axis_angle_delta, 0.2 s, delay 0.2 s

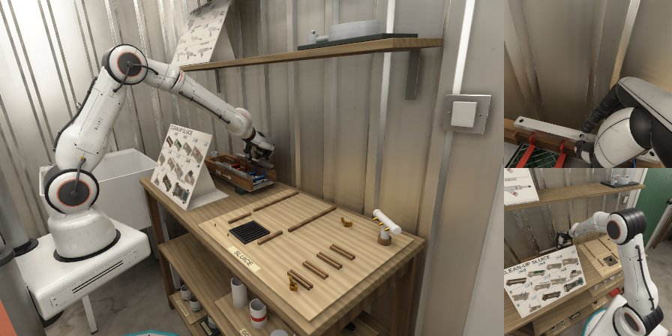R 777 -85 101, 23 44 -87, 92 -39 4, 5, tips 23 46 176, 23 81 178, 10 64 89, -15 61 79, -31 59 72. Base. Camera -213 -814 483, 75 57 -33, 58 -81 -7

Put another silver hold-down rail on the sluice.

position: 0.0 0.0 -1.0; gripper: 0.0; thumb: 0.2 1.8 -0.6; index: 0.3 -1.7 -0.6; middle: 0.0 0.0 0.0; ring: 0.0 0.1 0.0; little: 0.1 0.0 0.0
base: 0.0 0.0 0.0
